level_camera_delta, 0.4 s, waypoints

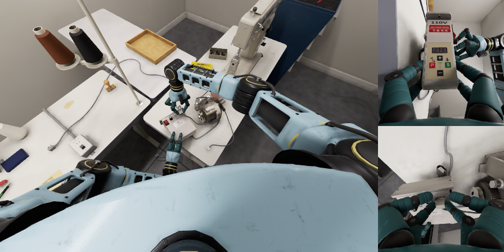R -49 598 383, 2 98 -19, 93 5 38, 24, tips 19 -20 109, 19 20 109, -19 15 133, -19 -18 134. L -59 647 243, 17 -6 98, 2 -100 -6, 49, tips 19 30 131, 19 -35 131, -19 -35 131, -19 30 131. Base. Head -12 65. Camera 715, 0 90 43, 100 0 0

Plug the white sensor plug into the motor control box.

R500500500500500500499t500500500i500500500m500492498r500507498 L500498500503500500485t500480494i500536489m499537489r500467485 B500500500
